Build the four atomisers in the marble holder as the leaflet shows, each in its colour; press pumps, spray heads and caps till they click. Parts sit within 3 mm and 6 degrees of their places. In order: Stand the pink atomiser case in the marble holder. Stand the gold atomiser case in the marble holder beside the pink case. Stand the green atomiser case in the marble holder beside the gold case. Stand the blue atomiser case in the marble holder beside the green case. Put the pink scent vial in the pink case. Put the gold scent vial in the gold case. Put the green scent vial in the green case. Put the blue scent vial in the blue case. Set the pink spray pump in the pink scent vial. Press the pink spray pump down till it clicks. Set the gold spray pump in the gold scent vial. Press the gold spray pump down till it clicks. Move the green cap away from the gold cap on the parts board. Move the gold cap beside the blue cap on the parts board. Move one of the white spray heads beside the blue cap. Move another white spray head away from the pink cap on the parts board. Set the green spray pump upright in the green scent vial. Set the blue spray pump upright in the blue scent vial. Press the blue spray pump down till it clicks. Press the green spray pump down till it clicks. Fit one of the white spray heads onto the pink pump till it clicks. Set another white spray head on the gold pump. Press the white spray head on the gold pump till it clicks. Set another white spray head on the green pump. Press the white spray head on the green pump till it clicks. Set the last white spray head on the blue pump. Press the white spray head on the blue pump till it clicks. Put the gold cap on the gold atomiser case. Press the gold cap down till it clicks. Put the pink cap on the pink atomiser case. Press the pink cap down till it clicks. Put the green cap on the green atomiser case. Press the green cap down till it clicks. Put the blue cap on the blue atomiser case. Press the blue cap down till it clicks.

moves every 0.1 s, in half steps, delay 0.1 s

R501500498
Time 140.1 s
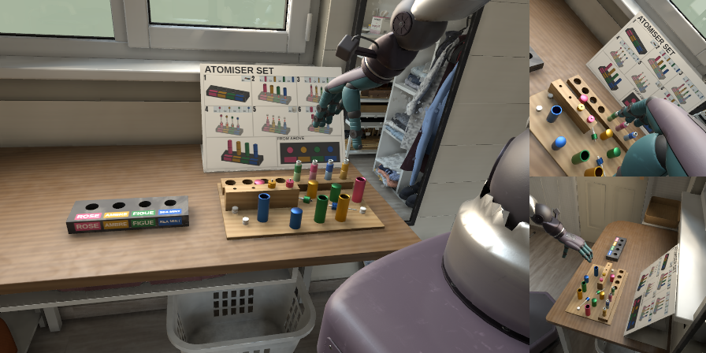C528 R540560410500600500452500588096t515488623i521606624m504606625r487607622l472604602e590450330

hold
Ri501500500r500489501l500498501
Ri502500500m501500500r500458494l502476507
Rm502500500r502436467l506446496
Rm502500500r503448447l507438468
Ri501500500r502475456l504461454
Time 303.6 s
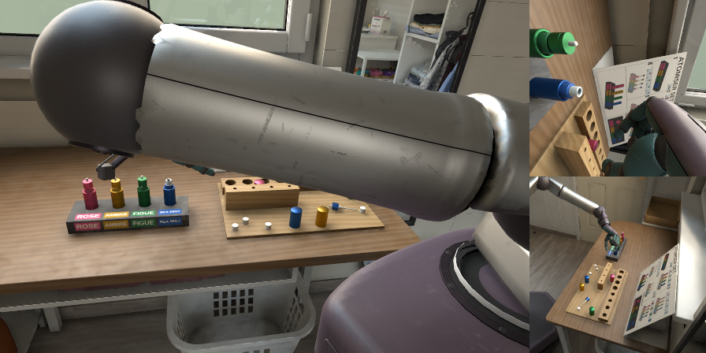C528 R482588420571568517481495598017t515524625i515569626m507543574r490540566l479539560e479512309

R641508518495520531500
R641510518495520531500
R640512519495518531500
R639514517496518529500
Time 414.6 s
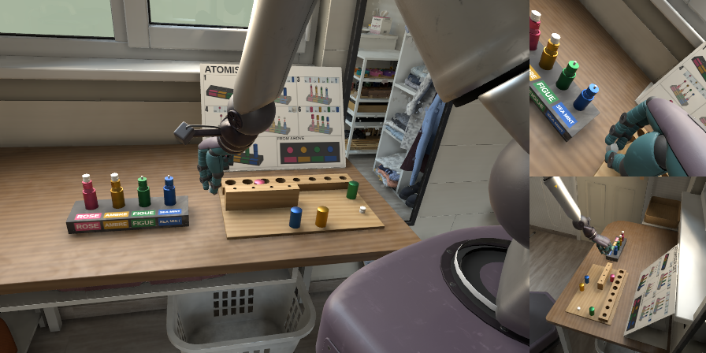C528 R474591411497600505450494587005t515535624i524554625m506556625r490540558l479541553e514468342

R377450512
R377460512502496501500m500495498r499501499l500501498
R379474513
R400494509
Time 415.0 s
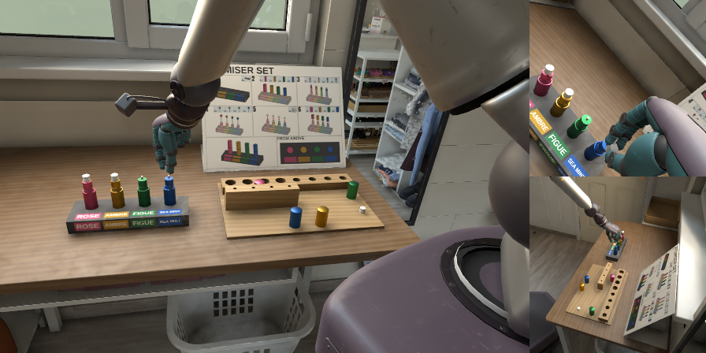C528 R452584414497600506448493585005t515535624i524554625m507556625r490542557l478542551e506472337

R434516506r500501499
R469524502499500502500
hold
R500504500
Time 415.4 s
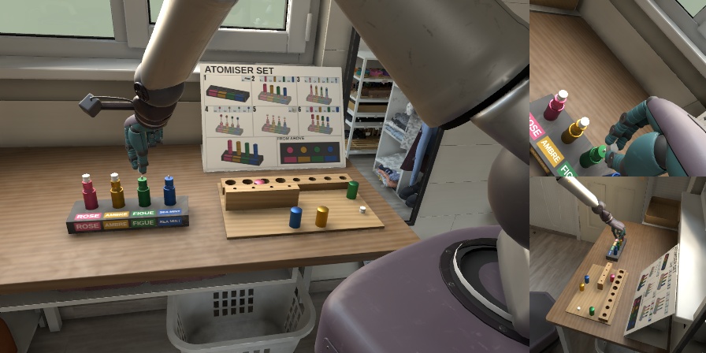C528 R443587414496600505448494585005t515535624i524554625m507556625r490542556l478542550e501478337

R503500499
hold
hold
hold
hold
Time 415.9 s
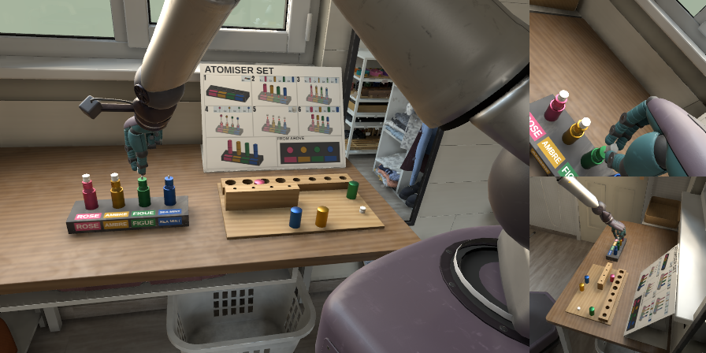C528 R443587414496600505448493585005t515535624i524554625m507556625r490542556l478542550e501478337

hold
R504498500
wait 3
R502504501t502511496i498495498m499494497l500500501
R499510502503500499500t503518493i498491497m499491495r500500501
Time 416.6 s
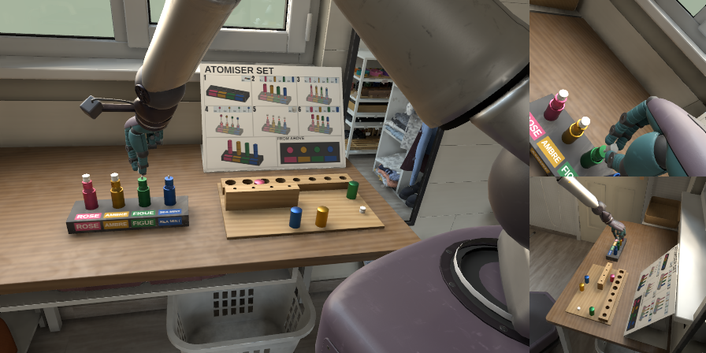C528 R443588415496600505448493585005t515535624i524554625m507556625r490542556l478542551e501478337

R501514503t503523491i497489496m499489494
R500512500i497488495r500501500
R504506502
R504504500
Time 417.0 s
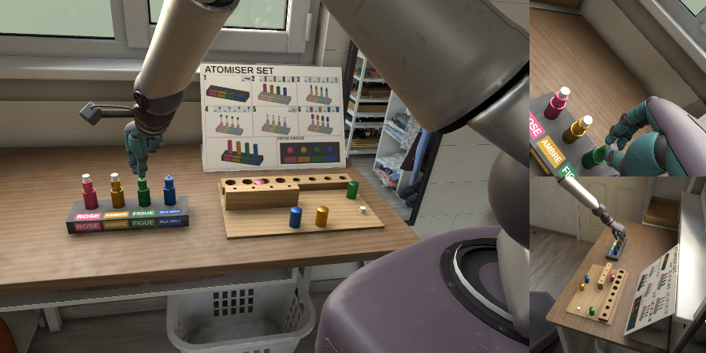C528 R442590415497600507448493585003t516536624i524554625m507555625r490543557l478542551e499480337

R504504500
hold
R503502499
hold
R503502499
hold
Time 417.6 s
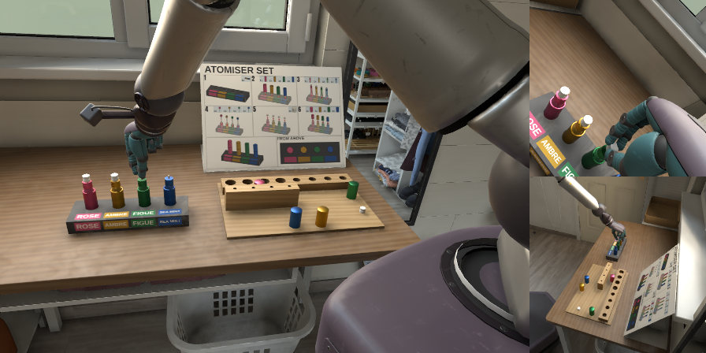C528 R442590415496600507448493585003t516536624i524554625m507555625r490543556l478542551e499481337

R503506497505500504500
R506510496508500506500
R507512494510500507500t501521492r500500499l501500499
R505514493
R503514497495500496500
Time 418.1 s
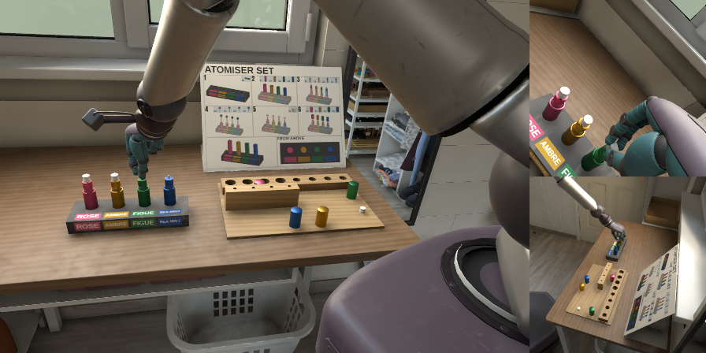C528 R443591415493599512449487585003t516536624i524554625m506555625r490543556l478542551e497482334

R502514501486500492500
hold
R504512500
R504512495499500497500
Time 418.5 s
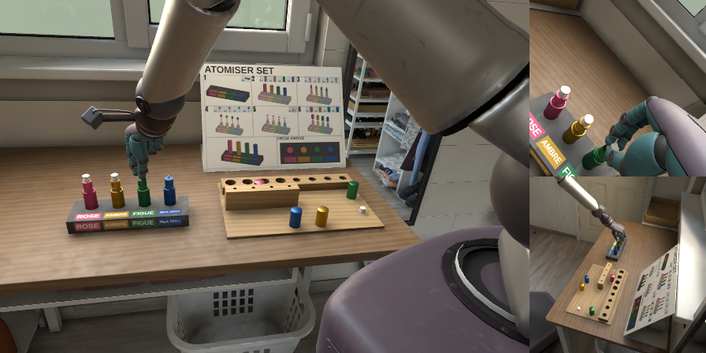C528 R442591415496600507448492585003t516536624i524554625m506555624r490543556l478542550e499481337

Rt500521492i497489496
hold
hold
R505506498
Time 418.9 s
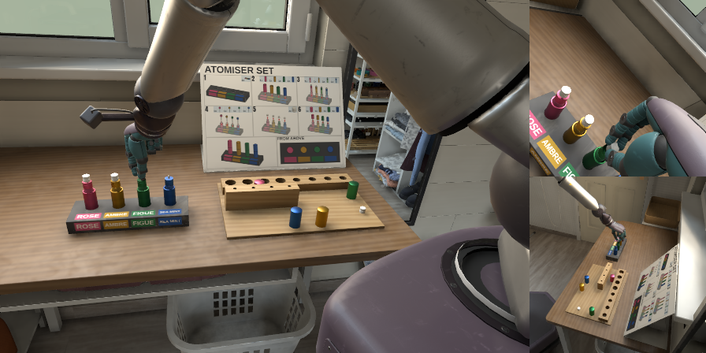C528 R442591415496600507448492585003t516536624i524554626m506555624r490543556l478542550e498481337

R504500500
R504496500
R504494500
hold
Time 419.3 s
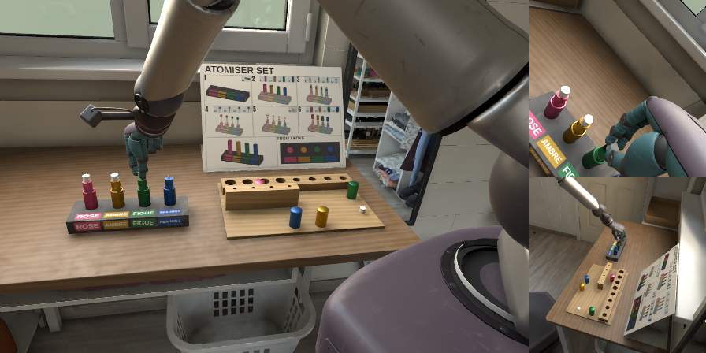C528 R442590415497600507448493585004t516536624i524554626m507556625r490543556l478542550e499481337

hold
hold
R503504497505500504500
R504510495510500507500
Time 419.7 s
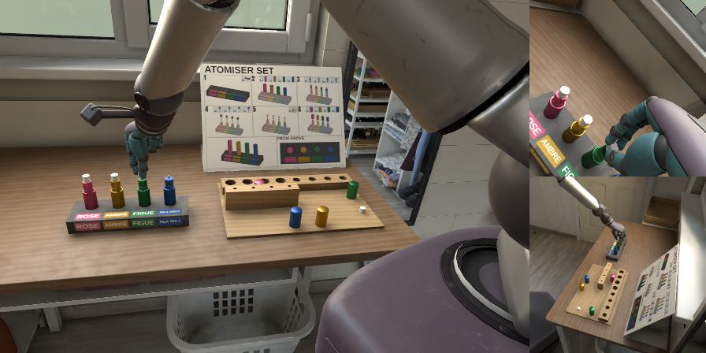C528 R443590415497600507448493585004t515536624i524554626m507556625r490543556l478542550e499481336

R506516492516500509500
R506518492516500509500
R507518494507500505500
R505518498494500498500
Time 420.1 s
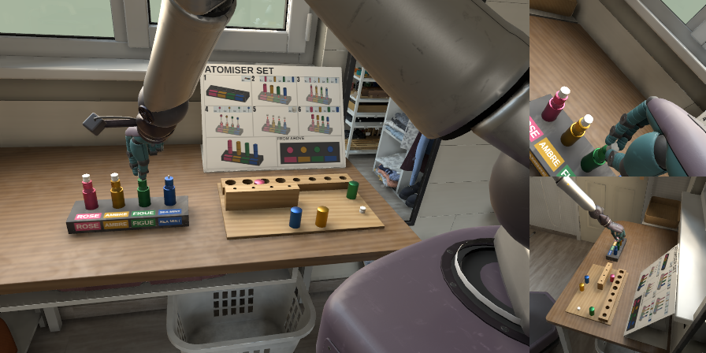C528 R443591415491598516449482584003t515536624i524554626m507556625r490543556l478542550e495483331

R504518502483500488500
R500516504478500486500
R504516502
R505516498495500496500
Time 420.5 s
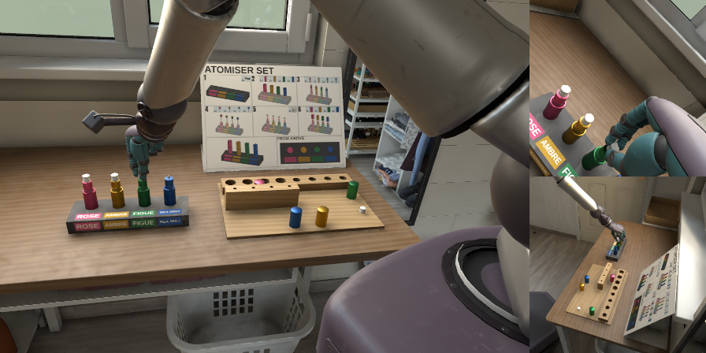C528 R442591415496600507448492585003t515536624i524554626m507556624r490543556l478542550e499481338

hold
R505516493500500500500
hold
hold
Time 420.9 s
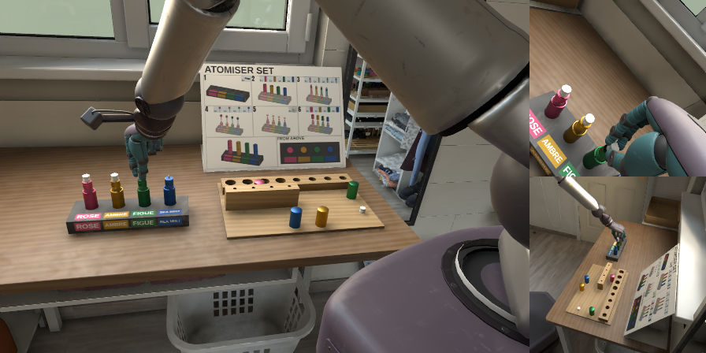C528 R442591415496600507448492585003t515536624i524554626m507556624r490543556l478542550e498481337

hold
R503508497
R503500499
R503496499
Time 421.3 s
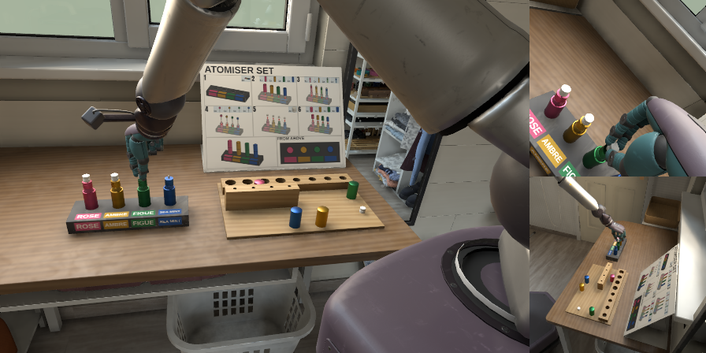C528 R442591415496600507448492585003t515536624i524554626m507556625r490543556l478542550e499481337

R503494499t500521492
R503494499
hold
hold
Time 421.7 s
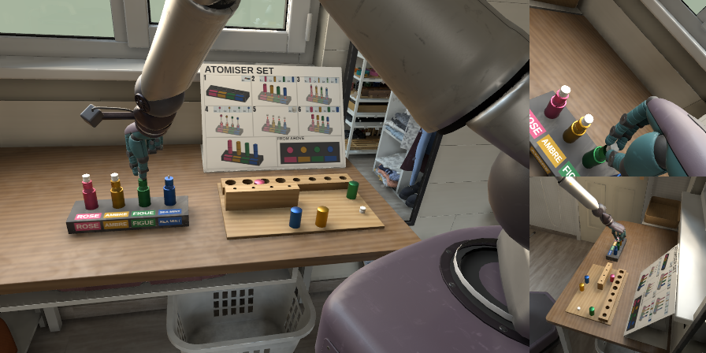C528 R442590415497600506448493585004t514536624i524554626m507556625r490543556l478542550e499481337

hold
hold
hold
Rt501512496i499494498m499494498
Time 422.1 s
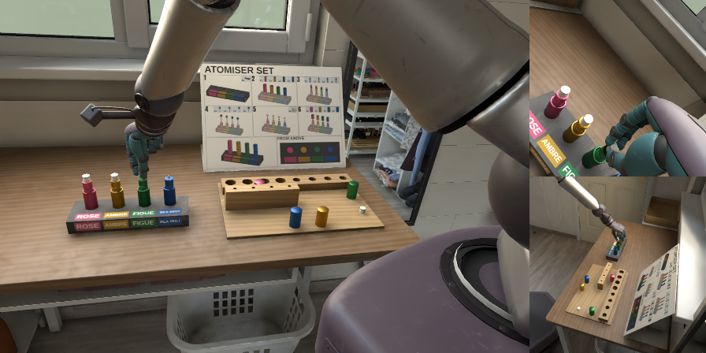C528 R442590415497600506448493585004t514536624i523554626m507556625r490543556l478542550e499480337

Rt500501500i500499500m500499500
Rt500498500i500502500m500502500
Rt500496500i500504500m501504500
Rt500491499i501512499m500509499r500499502l500499501
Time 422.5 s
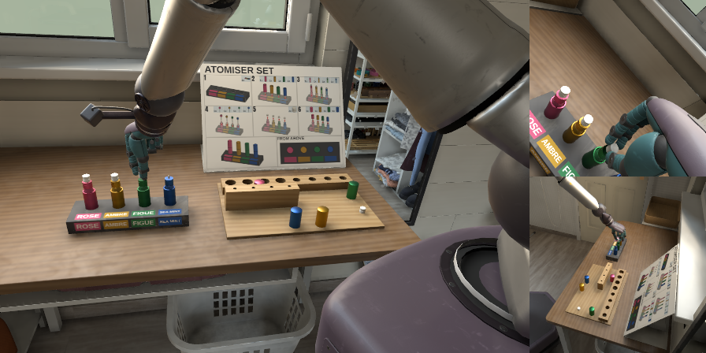C528 R442590415497600506448493585009t514533624i524556626m507558625r490543556l478542550e499480337

Rt501490500i501515499m500511500r500498504l501497503
Rt501494500i499510499m500507500r500497505l500499504
Rt501499500i499503500r500499506l500499503
Rt500501500l500500506
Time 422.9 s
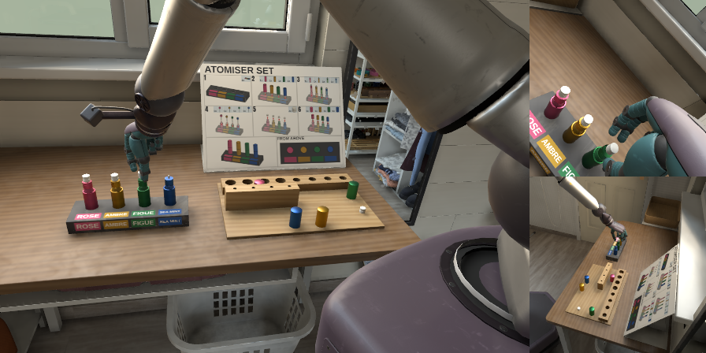C528 R442590415497600506448493585028t515525624i524568625m507568625r490540561l478540554e499480337

Rr500500504
hold
Rr500500502
R503494499
R503484499r500500501
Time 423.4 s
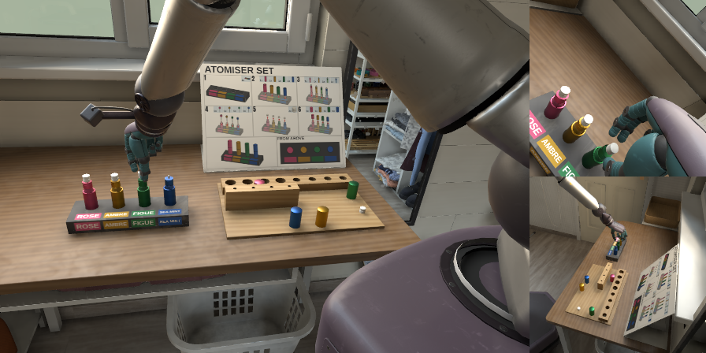C528 R442590415497600506448493585026t515526624i524567625m507568625r490541565l479540559e499480337

R503470499
R503456499
R503448499
R503452499
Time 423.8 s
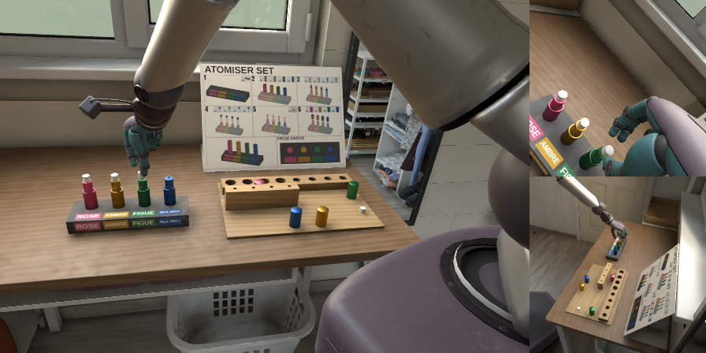C528 R443585415496600506448493585026t515526624i524567625m507568625r490540566l479540559e502477336

R503462499
hold
R502490501
hold
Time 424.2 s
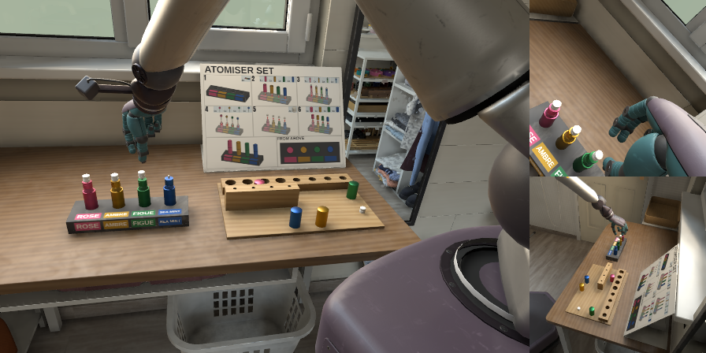C528 R443579415496600506448493585026t515526624i524567625m507568625r490540566l479540559e504474335

hold
hold
R501500498
R493502495500496504500
R481504489503492512500
